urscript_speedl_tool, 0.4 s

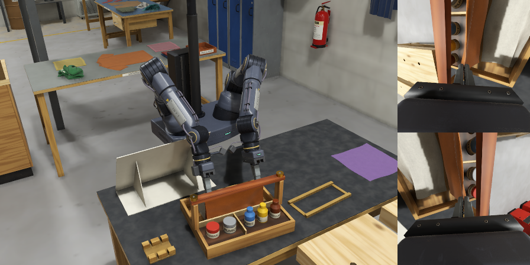R -1 899 1170, 15 90 -42, 32 -44 -84, 3. L 194 900 1245, 16 90 -41, -32 44 84, 2. Base. Camera 1060, -2 48 88, 100 4 0

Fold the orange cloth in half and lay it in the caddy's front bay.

speedl(in_tool([0.001, 0.003, 0.055, -0.12, 0.00, 0.01]), a=5) # right
rq_move(246) # right
speedl(in_tool([0.000, -0.005, 0.054, 0.12, 0.01, 0.01]), a=5) # left
rq_move(253) # left
set_base([0.000, 0.000, 0.000])
